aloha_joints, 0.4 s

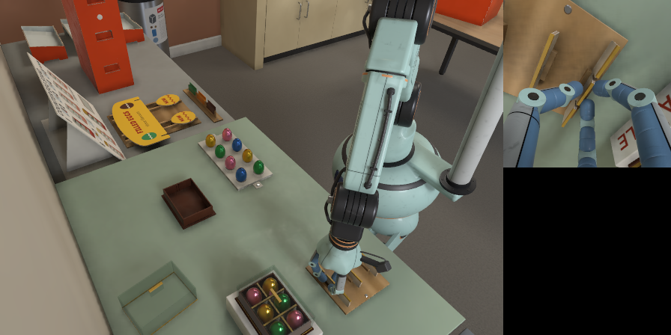R joints -32 22 118 -10 32 40, 338 228 35, 0 0 -100, 100 1 0, 15, tips 0 -14 146, 14 8 147, -14 8 146. Torso joints 214. Base. Camera 759 506 800, -42 -61 -68, -84 55 3
[-0.559, 0.383, 2.055, -0.178, 0.555, 0.695, 0.10, 0.000, -0.014, 0.146, 0.014, 0.008, 0.147, -0.014, 0.008, 0.146, 0.214, 0.000, 0.000, 0.000]

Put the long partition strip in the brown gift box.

[-0.559, 0.389, 2.057, -0.181, 0.546, 0.697, 0.01, 0.000, -0.009, 0.146, 0.006, 0.003, 0.147, -0.007, 0.004, 0.147, 0.214, 0.000, 0.000, 0.000]
